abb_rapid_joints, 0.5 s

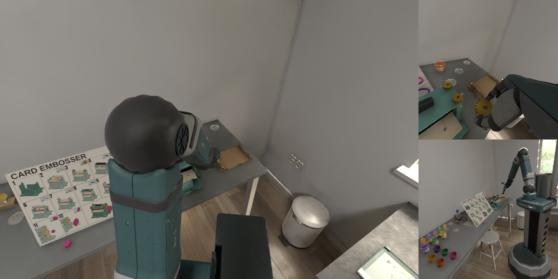R joints 99 11 134 -8 36, 18 -479 1036, 32 -24 -92, -60 -80 0, 21, tips 16 21 124, 16 70 125, 6 45 63. Torso joints 681. Base. Head -84 40. Camera -52 88 1643, 7 -77 -64, -100 -10 0
MoveAbsJ [98.8,10.9,134.2,-8.0,36.1], vmax, fine, tool0;
g_MoveTo 21.4;
Set_thumb [16.3,21.0,124.2];
Set_index [15.5,70.0,125.5];
Set_middle [6.3,44.8,62.5];
Set_torso [680.7];
Set_base [0.0,0.0,0.0];
Set_head [-84.5,39.7];

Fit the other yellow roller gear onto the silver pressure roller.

MoveAbsJ [98.4,14.4,135.0,-12.3,36.1], vmax, fine, tool0;
g_MoveTo 6.7;
Set_thumb [17.5,36.0,121.2];
Set_index [17.2,55.4,122.2];
Set_middle [6.3,44.8,62.4];
